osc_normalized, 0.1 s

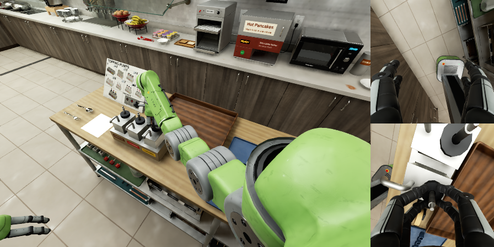R 675 -263 189, 0 0 -100, 76 -65 1, 14, tips 18 -15 147, 18 15 147, -18 15 147, -18 -15 147. L 468 319 190, 0 0 -100, 0 -100 0, 126, tips 18 74 147, 18 -74 147, -18 -74 147, -18 74 147. Base. Head -35 45. Camera 98 -46 791, 58 -41 -71, -57 -82 0

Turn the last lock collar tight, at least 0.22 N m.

[0.000, 0.000, 0.000, 0.000, 0.000, 0.000, 0.74, 0.000, 0.000, 0.000, 0.000, 0.000, 0.000, 0.000, 0.000, 0.000, 0.000, 0.000, 0.000, 0.000, 0.000, 0.000, 0.000, 0.000, 0.000, -1.00, 0.000, 0.000, 0.000, 0.000, 0.000, 0.000, 0.000, 0.000, 0.000, 0.000, 0.000, 0.000, 0.000, 0.000, 0.000, 0.000, 0.000]
